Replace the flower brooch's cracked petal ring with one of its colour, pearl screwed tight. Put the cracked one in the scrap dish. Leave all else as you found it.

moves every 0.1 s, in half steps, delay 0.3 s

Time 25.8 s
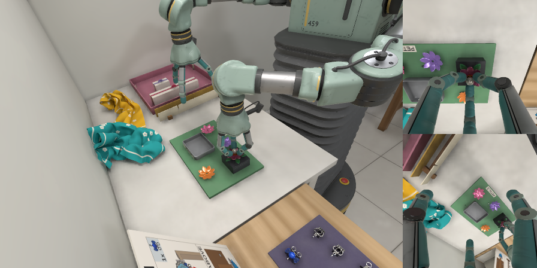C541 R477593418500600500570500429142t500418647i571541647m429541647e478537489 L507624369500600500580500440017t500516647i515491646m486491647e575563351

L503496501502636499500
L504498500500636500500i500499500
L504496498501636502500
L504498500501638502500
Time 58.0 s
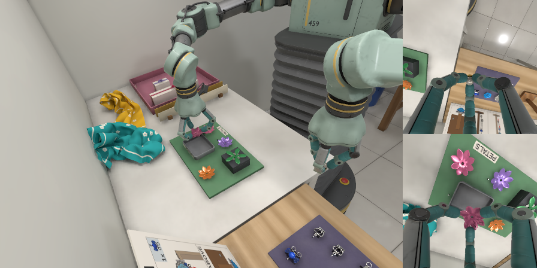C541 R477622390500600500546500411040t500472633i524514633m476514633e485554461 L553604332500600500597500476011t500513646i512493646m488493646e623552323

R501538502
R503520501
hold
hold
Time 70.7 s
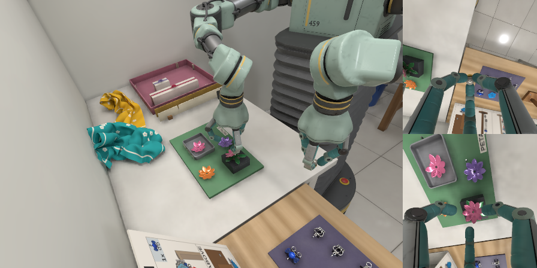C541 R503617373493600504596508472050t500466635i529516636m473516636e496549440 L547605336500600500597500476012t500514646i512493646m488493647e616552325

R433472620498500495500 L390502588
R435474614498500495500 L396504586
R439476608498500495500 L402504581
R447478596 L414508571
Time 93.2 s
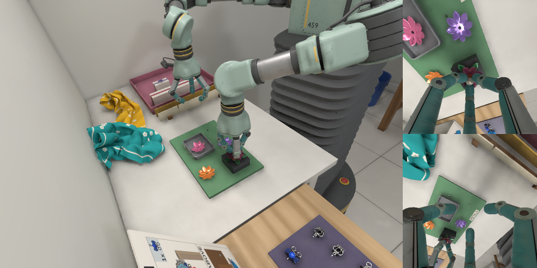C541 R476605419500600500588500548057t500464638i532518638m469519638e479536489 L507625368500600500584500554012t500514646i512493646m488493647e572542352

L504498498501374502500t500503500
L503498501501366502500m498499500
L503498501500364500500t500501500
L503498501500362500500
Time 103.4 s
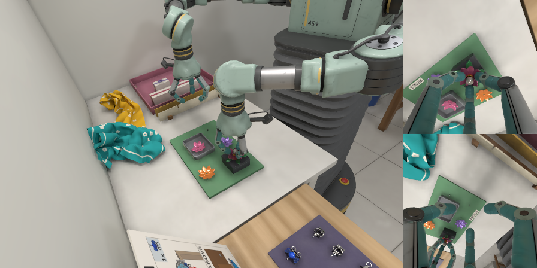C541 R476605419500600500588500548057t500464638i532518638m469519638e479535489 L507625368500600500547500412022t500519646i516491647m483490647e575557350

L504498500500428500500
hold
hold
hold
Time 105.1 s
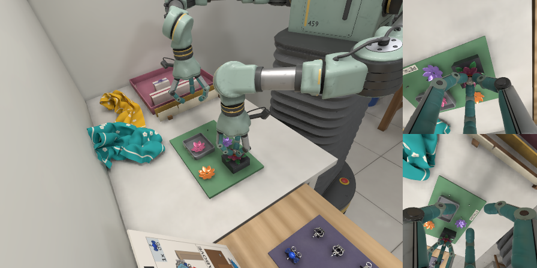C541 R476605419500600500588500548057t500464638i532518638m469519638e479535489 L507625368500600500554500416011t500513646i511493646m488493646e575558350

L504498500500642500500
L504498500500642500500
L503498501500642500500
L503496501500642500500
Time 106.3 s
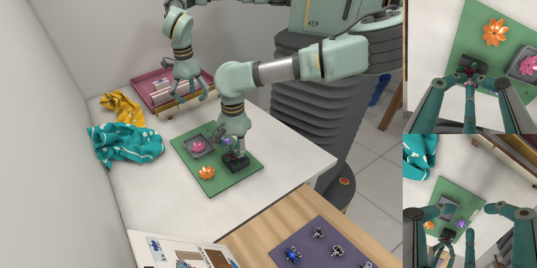C541 R476605419500600500588500548057t500464638i532518638m469519638e479535489 L507625368500600499404500527011t500513646i511493646m488493646e573547351

L503498501500642500500
L503498501500642500500
L504496500500642500500
L504496500500642500500
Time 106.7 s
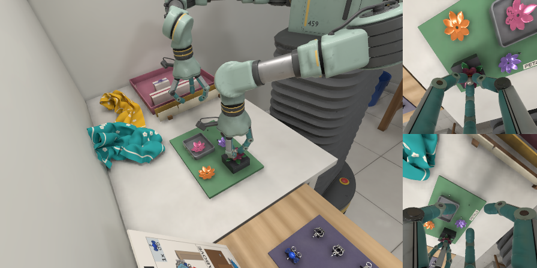C541 R476605419500600500588500548057t500464638i532518638m469519638e479535489 L507625368500600500453500588011t500513646i511493646m488493646e573544351

L504498500500644500500
L504498500500644500500
L504498498500636500500i491507495m512505494
L503498501500598500500
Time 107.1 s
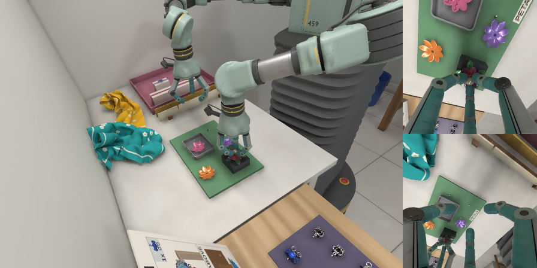C541 R476605419500600500588500548057t500464638i532518638m469519638e479535489 L507625368500600500531500595011t500513646i511493646m488493646e572543352

hold
hold
L504496500500506500500t500495498i494504497m508503496
hold
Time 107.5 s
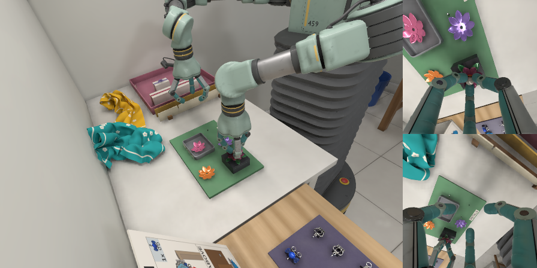C541 R476605419500600500588500548057t500464638i532518638m469519638e479535489 L507625368499600500584500554011t500513646i512493646m488493646e572541352

hold
hold
L504498498500496500500t500498499i497502498m504502498
L504498498500486500500t500500499i499500500m500501500
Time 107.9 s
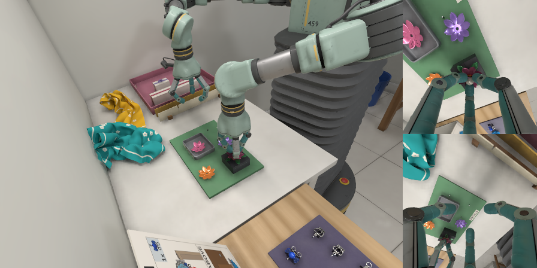C541 R476605419500600500588500548057t500464638i532518638m469519638e479535489 L507625368500600500587500549011t500514646i512493646m488493646e572541353

L503498501500450500500t500502500i501499500m499499500e500518500
L503498501500410500500t500503500i502499500m498499500
L503498501500380500500t500503500i503498500m497498500
L504498498500368500500
L504496500500364500500t500502500i502499500
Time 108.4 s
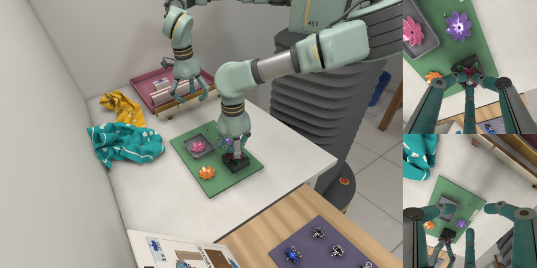C541 R476605419500600500588500548057t500464638i532518638m469519638e479535489 L507625368500600500582500557014t500515646i513493647m487492647e572541352

L504496500500362500500
L503496501500362500500
L503498501500362500500
L503498501498362501500
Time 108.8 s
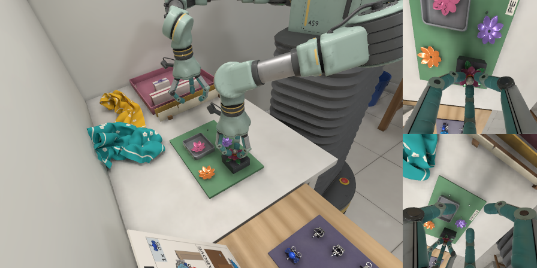C541 R476605419500600500588500548057t500464638i532518638m469519638e479535489 L507625368500600500526500596020t500518646i516491647m484490647e573544352

L504498500500360500500
L504496500500360500500
L503496501501362502500
L503498501498362501500
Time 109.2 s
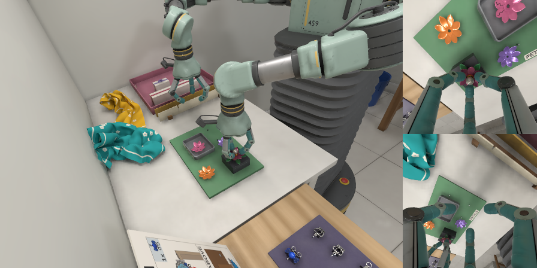C541 R476605419500600500588500548057t500464638i532518638m469519638e479535489 L507625368500600500451500587021t500519646i516491647m484490647e573545352

L503498501498362501500
L504498500500362500500
L504496500500362500500
L504496500500360500500
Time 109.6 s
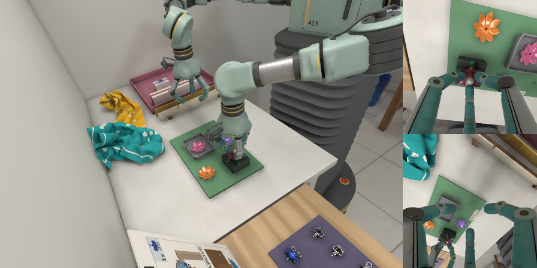C541 R476605419500600500588500548057t500464638i532518638m469519638e479535489 L507625368500600500404500526021t500519646i516491647m484490647e573547351

L504498500500360500500
L502498499500360500500
L502498499500362500500
L502496499500362500500
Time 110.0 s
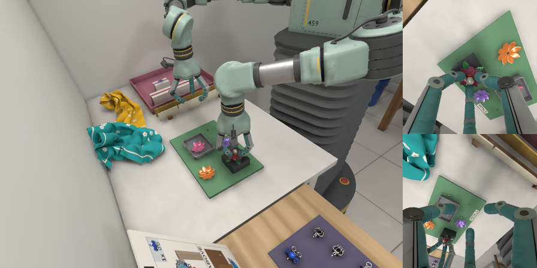C541 R476605419500600500588500548057t500464638i532518638m469519638e479535489 L507625368500600500413500451021t500519646i516491647m484490647e574549350

L504498500500362500500e503528501
L504498500500362500500
L504496500498362501500
L503496501498362501500
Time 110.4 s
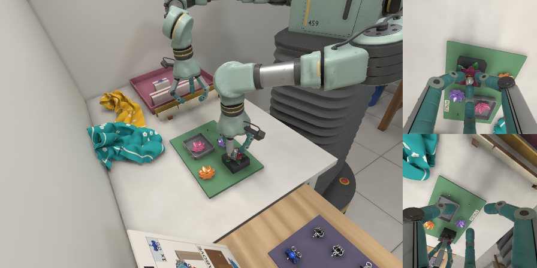C541 R476605419500600500588500548057t500464638i532518638m469519638e479535489 L507625368500600500474500403021t500519646i516491647m484490647e574552350

L503496501500362500500
L503498501501362502500
L503498501501368502500
L504498500500404500500
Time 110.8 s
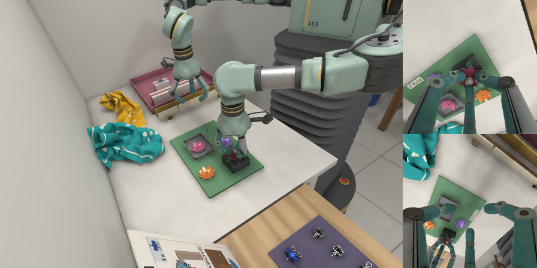C541 R476605419500600500588500548057t500464638i532518638m469519638e479535489 L507625368500600500550500413021t500519646i516491647m484490647e575556350

L504496500500446500500
hold
L503498501
hold
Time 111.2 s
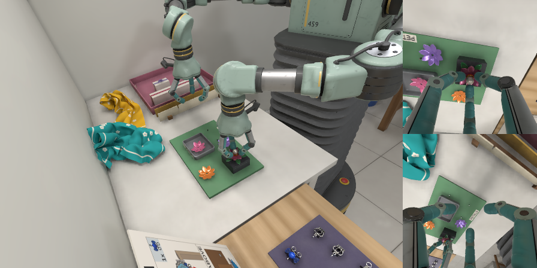C541 R476605419500600500588500548057t500464638i532518638m469519638e479535489 L507625368500600500595500468021t500519646i516491647m484490647e575560350

hold
L503498501500504500500t500496500i495502500m504503500
L504496500500510500500
L504496500500530500500t500496500i495503500m505503500
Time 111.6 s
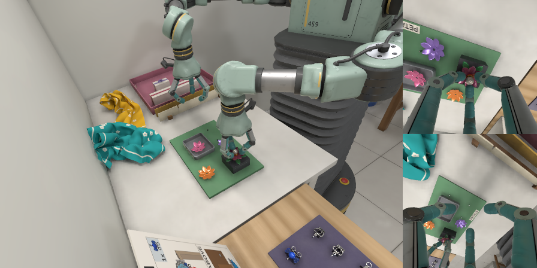C541 R476605419500600500588500548057t500464638i532518638m469519638e479535489 L507625368500600500597500477021t500519646i516491647m484490647e575560350

L504496498500556500500t500496501i495503500m505503500
L503498501500588500500t500499500i498502499m502501499
L503498501500616500500t500496498i494504496m506503496
L503498501500632500500t500493495i490506493m510506493
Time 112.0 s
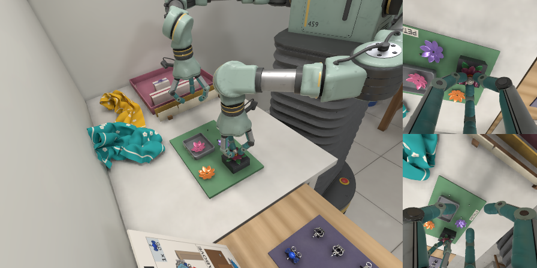C541 R476605419500600500588500548057t500464638i532518638m469519638e479535489 L507625368500600500595500468014t500515647i512492647m487493647e575560350

L504498498500640500500t500492495i489507493m512506493
L504496498500642500500
L504496500501644502500
L503496501500644500500
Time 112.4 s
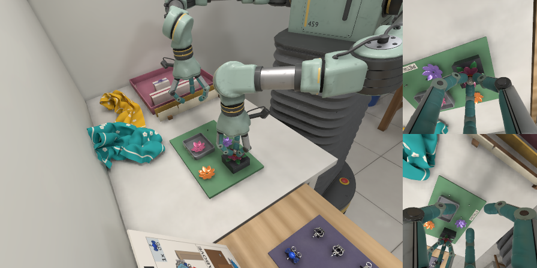C541 R476605419500600500588500548057t500464638i532518638m469519638e479535489 L507625368500600500557500418011t500514646i511493646m488494646e575557350

L503496501500644500500
L503496501500644500500
L504498500500644500500
L504498498500644500500
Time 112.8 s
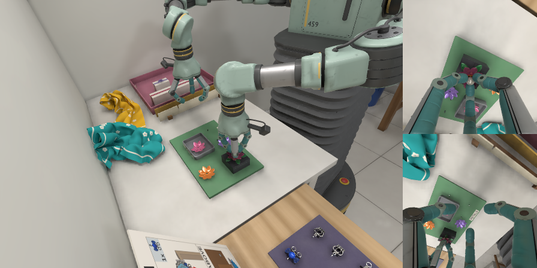C541 R476605419500600500588500548057t500464638i532518638m469519638e479535489 L507625368500600500479500402011t500514646i511493646m488494646e575553350

L504498500500644500500
L503496501500644500500
L503496501501644502500
L503496501500644500500
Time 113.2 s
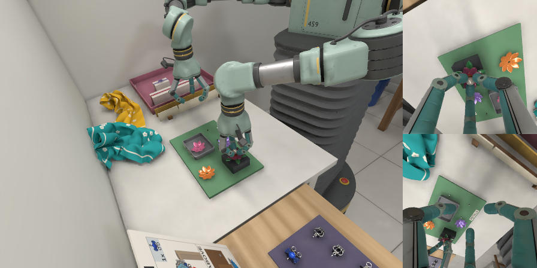C541 R476605419500600500588500548057t500464638i532518638m469519638e479535489 L507625368500600500415500448011t500514646i511493646m488494646e574549351

L504498500500644500500
L504498500500644500500
L504498500500644500500
L503498501500644500500
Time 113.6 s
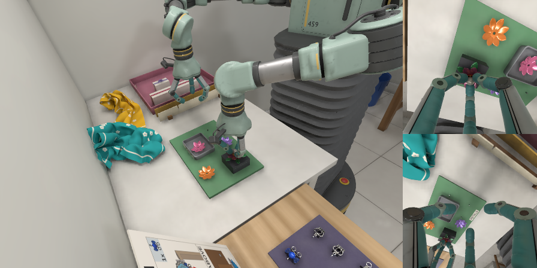C541 R476605419500600500588500548057t500464638i532518638m469519638e479535489 L507625368500600500404500527011t500514646i511493646m488494646e573547351

L503498501500644500500i491507495
L503496501500644500500
L504496500500644500500
L504496500500644500500
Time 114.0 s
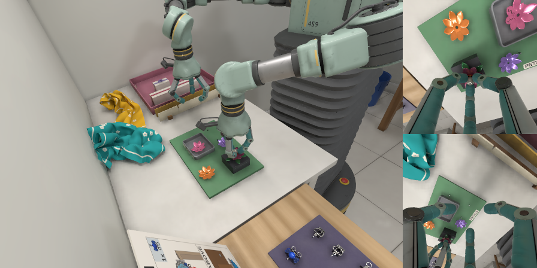C541 R476605419500600500588500548057t500464638i532518638m469519638e479535489 L507625368500600500453500588011t500514646i511493646m488494646e573544352

L504498500500644500500
L504498500500644500500
L504498500500636500500
L504496500500598500500
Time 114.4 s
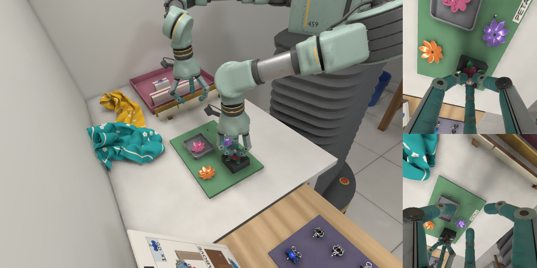C541 R476605419500600500588500548057t500464638i532518638m469519638e479535489 L507625368500600500532500595011t500514646i511494646m488494646e572542352

L504496500500556500500
hold
hold
hold
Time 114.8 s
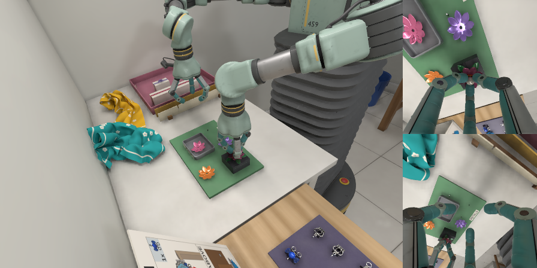C541 R476605419500600500588500548057t500464638i532518638m469519638e479535489 L507625368499600500585501552011t500514646i511494646m488493646e572541352

hold
L503498501500496500500t500496498i495503497m505503497
L503498501500486500500t500499500i499500500m501500500
L504498500500450500500t500502500i501499500m499499500e496514502
L504496500500410500500t500503500i502499500m498499500
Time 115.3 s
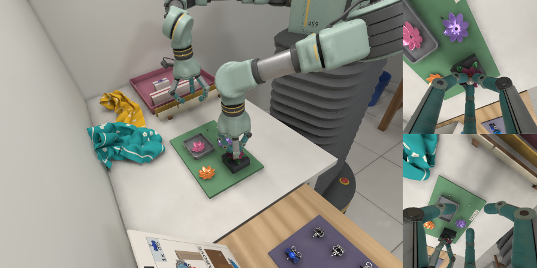C541 R476605419500600500588500548057t500464638i532518638m469519638e479535489 L507625368499600500588501547011t500514646i511494646m488493646e572541352

L504498498500380500500i502499500m498499500
L502498499500366500500t500502500
L502498499500362500500t500499500m499500500
L504496500500360500500t500499500i502499500m498499500
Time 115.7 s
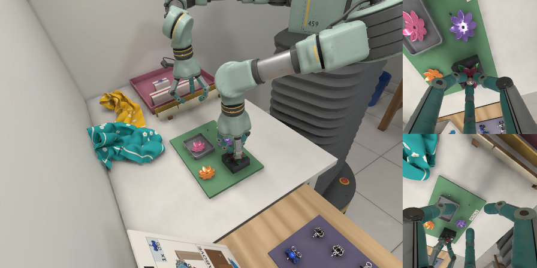C541 R476605419500600500588500548057t500464638i532518638m469519638e479535489 L507625368500600500575500566015t500516646i513493647m487492647e572542352

L504496500500360500500t500500501
L504496500501360502500t500502501i502499500
L504496500501360502500
L504498500500360500500t500501500i501499500
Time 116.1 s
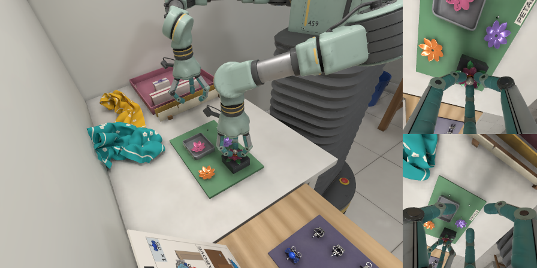C541 R476605419500600500588500548057t500464638i532518638m469519638e479535489 L507625368500600500508500600017t500517646i514492647m485491647e572543352

Re500502496 L503498501500360500500e500522500
L503498501500360500500
L503496501500360500500
L503496501500360500500
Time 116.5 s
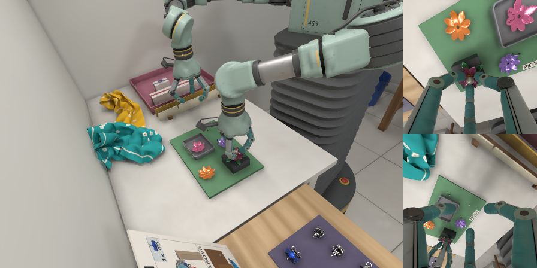C541 R476605419500600500588500548057t500464638i532518638m469519638e479535489 L507625368500600500435500576021t500519647i516491647m484491647e573545351

L504496500500360500500
L504498500500360500500
L504498500500360500500
L503498501500360500500
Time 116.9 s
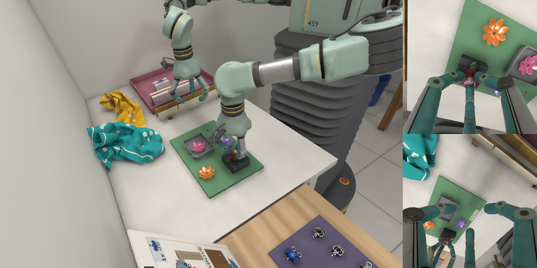C541 R476605419500600500588500548057t500464638i532518638m469519638e479535489 L507625368500600500400500507021t500519647i516490647m484491647e573547351

L503496501500360500500
L503496501500360500500
L502496499500362500500
L504498500500362500500e499528503
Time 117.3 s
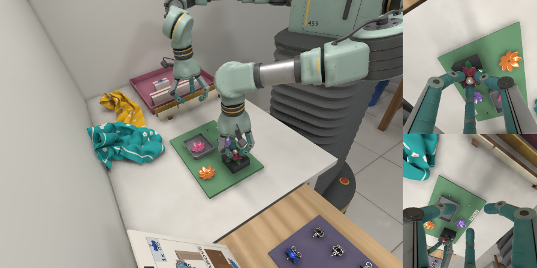C541 R476605419500600500588500548057t500464638i532518638m469519638e479535489 L507625368500600500425500434021t500519647i516490647m484491647e574550350

L504498500500360500500
L504498500500360500500
L503496501500360500500
L503496501500360500500
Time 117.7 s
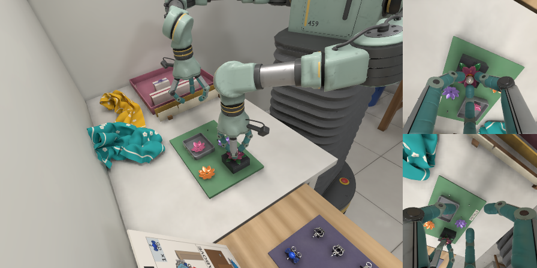C541 R476605419500600500588500548057t500464638i532518638m469519638e479535489 L507624368500600500494500400021t500519647i516490647m484491647e574553350

L503498501500360500500
L504498500500368500500
L504498500500404500500
hold
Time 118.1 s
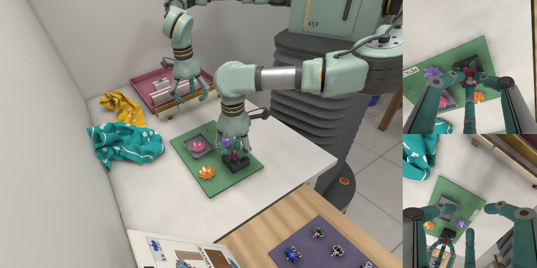C541 R476605419500600500588500548057t500464638i532518638m469519638e479535489 L507625368500600500567500426021t500519647i516490647m484491647e575557350

hold
hold
hold
hold
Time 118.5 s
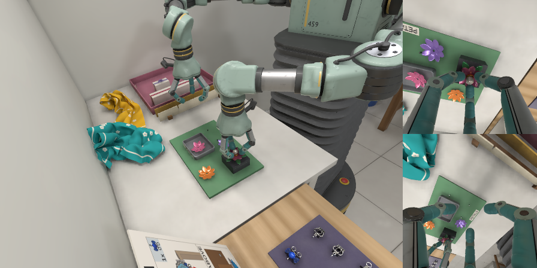C541 R476605419500600500588500548057t500464638i532518638m469519638e479535489 L507625368500600500597500477021t500519647i516490647m484491647e575560350

L503498501500504500500t500495500i495503500m505503500
L503498501500510500500
L503496501500530500500t500495500
L503496501500554500500t500497500i495503500
L504496498500588500500t500497499i497502498m504502498
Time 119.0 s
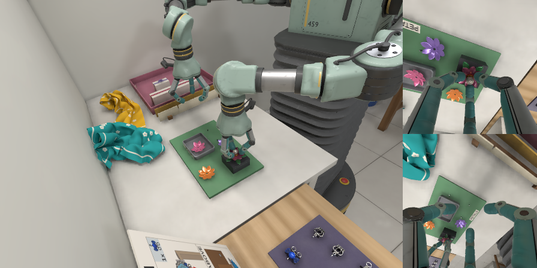C541 R476605419500600500588500548057t500464638i532518638m469519638e479535489 L507625368500600500598500478017t500516647i514491647m486492647e575560350

L504498498500616500500t500494497i493505496m508504496
L504498498500634500500t500492496i491506494m512506494
L504498500500640500500t500492495i490507493m512507493
L503496501500644500500m512507493
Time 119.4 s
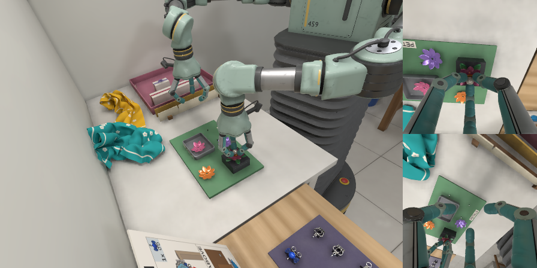C541 R476605419500600500588500548057t500464638i532518638m469519638e479535489 L507625368500600500585500447013t500514647i512493647m487493647e575558350

L503496501501644502500t500492496
L503496501500644500500i490506495
L504496500500644500500m511506494
L504498500500644500500
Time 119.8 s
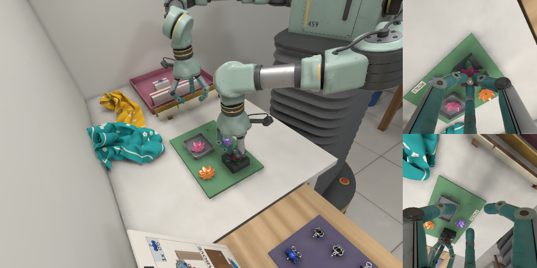C541 R476605419500600500588500548057t500464638i532518638m469519638e479535489 L507625368500600500522500402011t500514646i511494646m488494646e575554350

L504498500500644500500
L504498500500644500500
L504498500500646500500
L503496501500646500500
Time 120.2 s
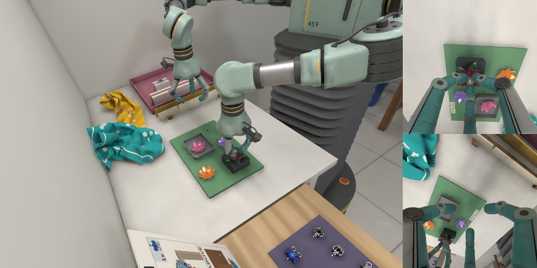C541 R476605419500600500588500548057t500464638i532518638m469519638e479535489 L507625368500600500444500417011t500514646i511494646m488494646e574551350

L503496501500644500500
L503496501500644500500
L504498500500644500500
L504498500500644500500
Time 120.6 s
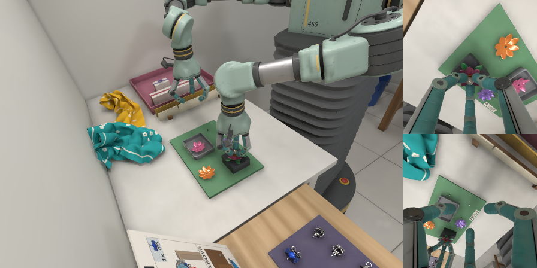C541 R476605419500600500588500548057t500464638i532518638m469519638e479535489 L507625368500600500401500485011t500514646i511494646m488494646e573548351

L504498500500644500500
L504498500500646500500
L504498500500646500500
L504496500500646500500
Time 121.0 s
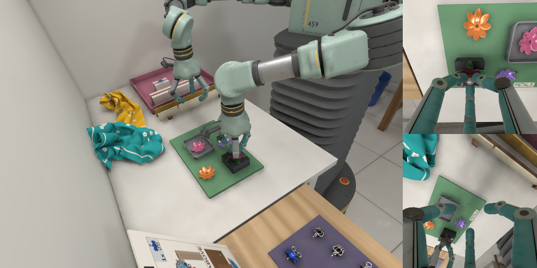C541 R476605419500600500588500548057t500464638i532518638m469519638e479535489 L507625368500600500421500562011t500514646i511493646m488494646e573545351

L504498500500644500500
L504498500500644500500
L504498500500644500500i492508495m513504494
L504498498500644500500
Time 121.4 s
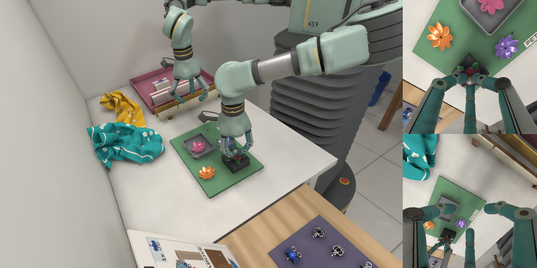C541 R476605419500600500588500548057t500464638i532518638m469519638e479535489 L507625368500600500492500600011t500514646i511493646m487494646e573543352

L504498498500638500500
L504496498500600500500i493510494m514502494
L504496500500556500500
L503496501i493512494m513499494
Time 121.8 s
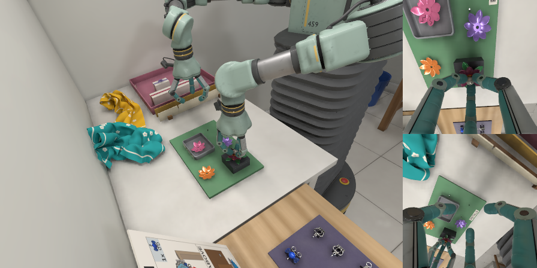C541 R476605419500600500588500548057t500464638i532518638m469519638e479535489 L507625368499600500567500575011t500514646i510492646m487496646e572541352

hold
Li493514494m513498495
hold
L503498501500498500500t500496498i496506497m506500498
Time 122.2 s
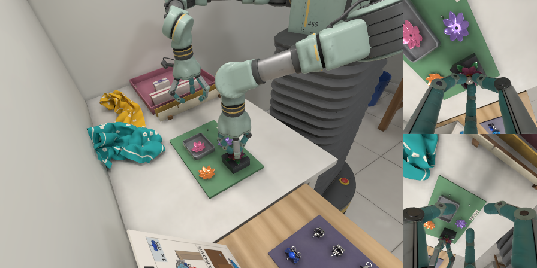C541 R476605419500600500588500548057t500464638i532518638m469519638e479535489 L507625368500600500588500548011t500514646i510491646m488496646e572541352

L503498501500494500500t500499500i500499500m500501500
L503498501500490500500t500501500i501499500m498500500
L504498500500490500500t500503500i503499500m497499500
L504496500500492500500t500504500i504499500m497499500
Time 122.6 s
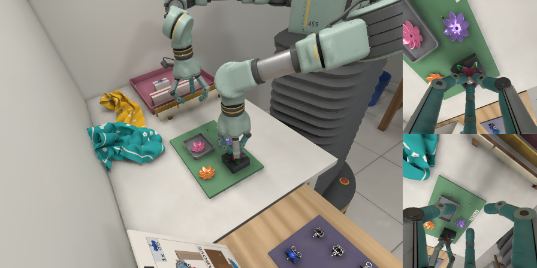C541 R476605419500600500588500548057t500464638i532518638m469519638e479535489 L507625368500600500587500549011t500514646i510491646m488495646e572541353

L504496500500494500500t500504500m497498500
L504492500i503499500
L504486500i503500500m498498500
L504478500i502501500m499498500
